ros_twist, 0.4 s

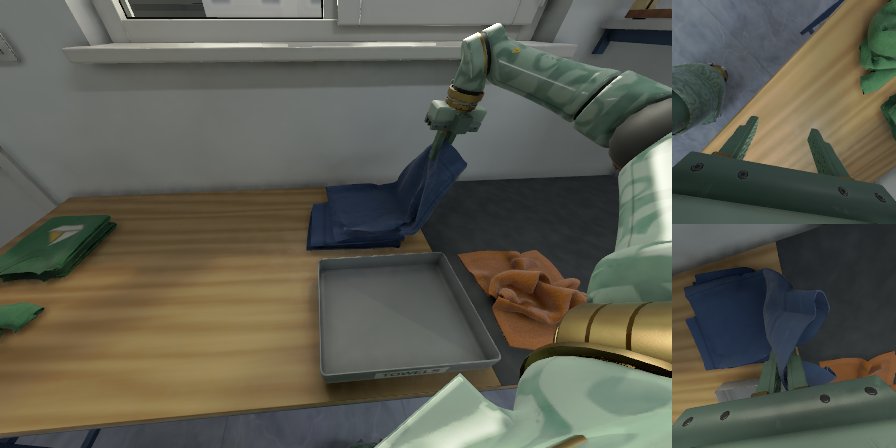R 506 -540 233, 13 2 -99, -43 -90 -7, 9. L 459 309 166, 18 2 -98, 98 13 18, 70. Base. Head -30 42. Camera 159 -42 489, 64 -37 -67, -50 -87 0

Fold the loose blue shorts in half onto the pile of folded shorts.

right_twist: {linear: {x: 0.053, y: 0.114, z: 0.034}, angular: {x: -0.11, y: 0.01, z: -0.01}}
right_gripper: {position: 0.006}
left_twist: {linear: {x: 0.000, y: 0.000, z: 0.000}, angular: {x: 0.00, y: 0.00, z: 0.00}}
left_gripper: {position: 0.070}
cmd_vel: {linear: {x: 0.000, y: 0.000}, angular: {z: 0.000}}
head: {pan: 0.00, tilt: 0.00}
